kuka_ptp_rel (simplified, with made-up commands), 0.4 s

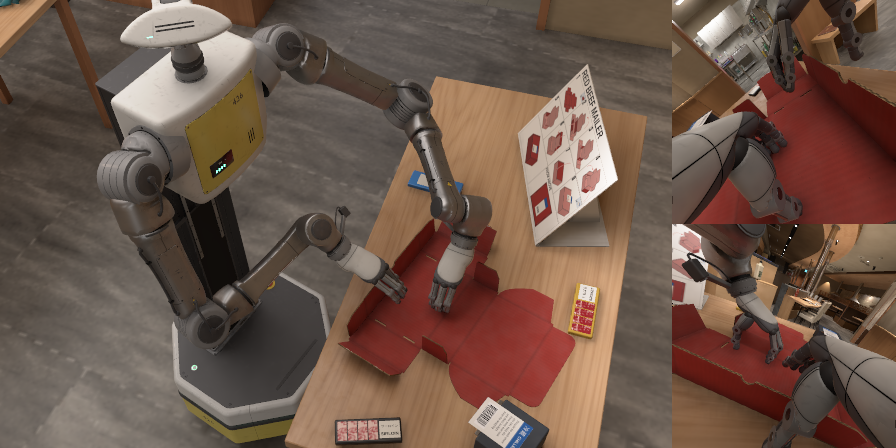R joints 21 14 -71 109 -22 -82 87, 477 72 73, 20 24 -95, 98 -6 19, 104, tips 9 -10 133, 24 108 136, 7 112 135, -11 114 131. L joints 36 41 -49 90 80 -57 -46, 602 162 17, 1 -1 -100, -13 99 -1, 75, tips 11 -4 133, 25 -97 135, 6 -96 134, -11 -97 131. Torso joints 823. Base. Camera 1035 -786 1592, -39 49 -78, 82 57 -5

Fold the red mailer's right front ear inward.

R: PTP_REL {A1 0.61, A2 6.06, A3 1.69, A4 10.66, A5 7.73, A6 -4.09, A7 -5.42}
R: GRIP(83.5)
R: SET_thumb({thumb_x 2.1, thumb_y 14.4, thumb_z 1.1})
R: SET_index({index_x 0.4, index_y -10.4, index_z 0.7})
R: SET_middle({middle_x -0.1, middle_y -11.0, middle_z -0.1})
R: SET_ring({ring_x 0.0, ring_y -13.0, ring_z 0.8})
L: GRIP(73.5)
